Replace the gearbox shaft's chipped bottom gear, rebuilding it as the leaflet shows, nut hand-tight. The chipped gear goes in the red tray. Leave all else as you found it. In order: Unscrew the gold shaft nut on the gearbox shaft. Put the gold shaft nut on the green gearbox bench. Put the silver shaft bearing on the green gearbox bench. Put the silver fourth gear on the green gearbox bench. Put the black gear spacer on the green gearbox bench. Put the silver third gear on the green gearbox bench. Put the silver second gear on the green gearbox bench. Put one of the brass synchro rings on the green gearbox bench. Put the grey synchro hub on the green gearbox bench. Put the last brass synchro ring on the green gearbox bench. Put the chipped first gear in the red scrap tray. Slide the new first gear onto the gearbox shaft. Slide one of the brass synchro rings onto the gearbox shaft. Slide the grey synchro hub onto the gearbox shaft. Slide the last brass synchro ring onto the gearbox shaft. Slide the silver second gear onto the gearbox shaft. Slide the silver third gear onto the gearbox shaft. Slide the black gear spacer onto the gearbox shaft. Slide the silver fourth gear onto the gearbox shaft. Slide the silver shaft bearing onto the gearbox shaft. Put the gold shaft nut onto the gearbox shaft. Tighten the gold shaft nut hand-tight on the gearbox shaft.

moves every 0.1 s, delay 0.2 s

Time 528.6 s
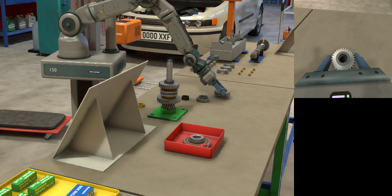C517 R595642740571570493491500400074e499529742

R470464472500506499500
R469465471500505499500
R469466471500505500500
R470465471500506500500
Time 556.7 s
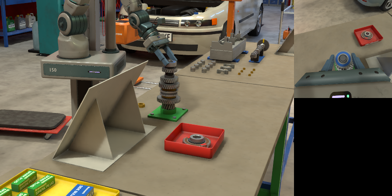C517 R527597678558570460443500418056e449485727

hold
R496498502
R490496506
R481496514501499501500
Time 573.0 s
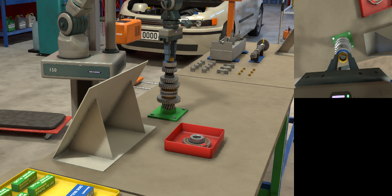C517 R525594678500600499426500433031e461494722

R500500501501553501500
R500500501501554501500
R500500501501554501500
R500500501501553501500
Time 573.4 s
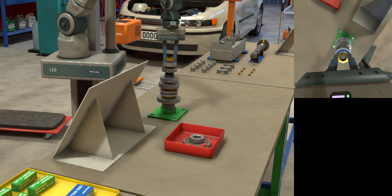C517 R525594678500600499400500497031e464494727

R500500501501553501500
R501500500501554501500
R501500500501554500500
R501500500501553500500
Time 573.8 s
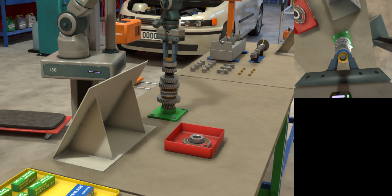C517 R525594678500600499436501577031e469495733

R501500500501547500500
R501500500501537500500
R501500500501524500500
hold
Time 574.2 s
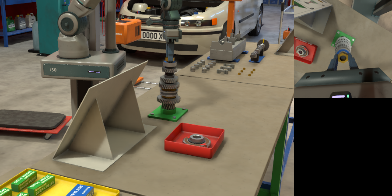C517 R525594679500600499500501600031e472496737

R501500499501502500500
hold
hold
R501500499501499500518
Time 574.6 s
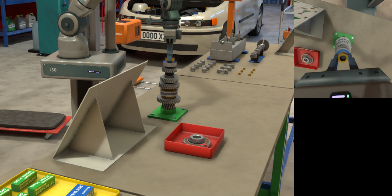C517 R525594679500600499510501600031e472496737

hold
R501500500
hold
R499500500500494500500
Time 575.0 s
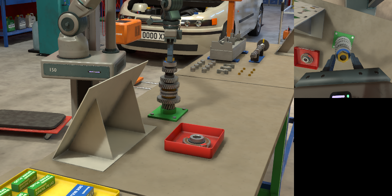C517 R525594678500600500509500600049e473496737

R499500500500483500500e499500498
R499500500501470500500
R500500500501457499500
R500499500500449499500
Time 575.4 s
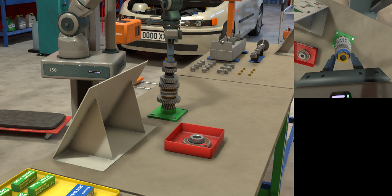C517 R525594679500600500484500599049e472496736

R499500500500447499500
R500500501500446499500
R500500500500446499500
R500499500500447500500
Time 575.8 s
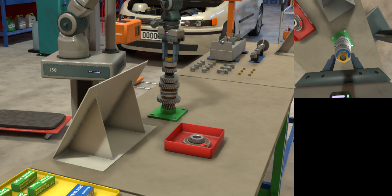C517 R525594679500600500426500567049e469495732

R499500500500447500500
R500500500500446499500
R500500500500446499500e494499491
R499500500500447499500
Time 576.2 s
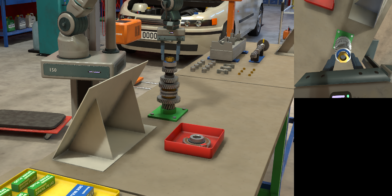C517 R525594678500600500402500482049e464494725

R500500501500447500500
R499500500500447500500
R499500500500446499500
R500500500500446499500
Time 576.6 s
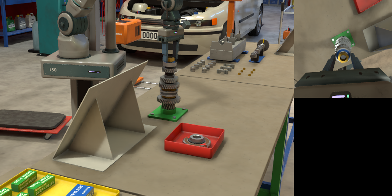C517 R525594678499600500444500417049e461494721

R500499500500447499500
R500500500500447500500
R499500500500446500500
R500500500500446499500
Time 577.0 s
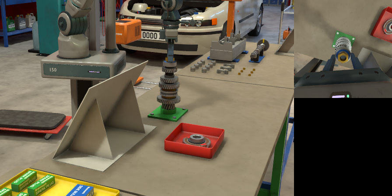C517 R525594678500600500521500402049e457495716

R500500500500447499500e493502490
R500500501500447499500
R500500501500446499500
R499500500500446499500
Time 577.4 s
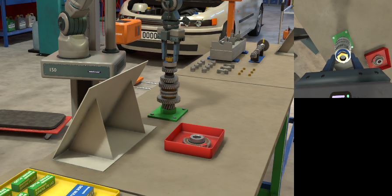C517 R525594679500600499585500448049e454496711

R499499500500447499500
R500499500500453500500
R500500500500463500500
R500500500500477499500
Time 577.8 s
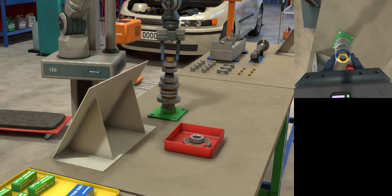C517 R525594678500600500598500522049e450498705

R500500500500490499500
R500500500500498500500
hold
R500500500500501500460
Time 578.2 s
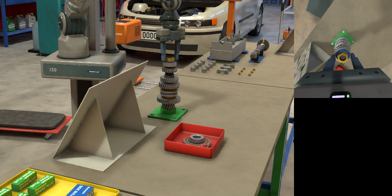C517 R525594678500600500591500542049e449499703

R499500501500500500460
R499500501500500500460
R500500501
R500500501500506500500
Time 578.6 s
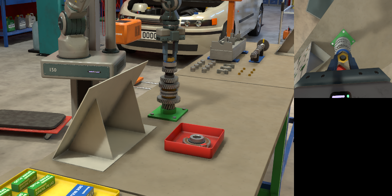C517 R525594678500600499591500542031e449499703

R500500501500517500500
R500500501500530500500
R500500501500543501500
R500500501501551501500
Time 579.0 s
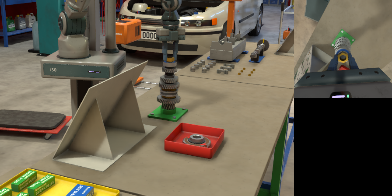C517 R525594678500600499598500519031e450498705

R500500501501554501500
R500500501500554501500
R500500501500553502500e511497516
R500500501501553502500
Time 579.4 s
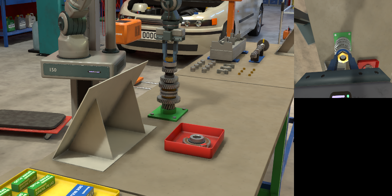C517 R525594678501600499583499444031e453496710

R500500501501554502500
R500500501501554502500
R500500501501553502500
R500500501501553502500
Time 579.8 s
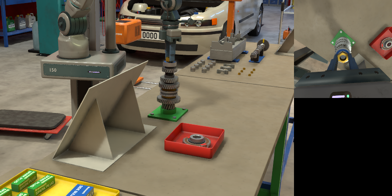C517 R525594678501600499526499404031e456494715

R500500500502554501500
R500500500502554501500
R500500500501554501500
R500500500501553501500
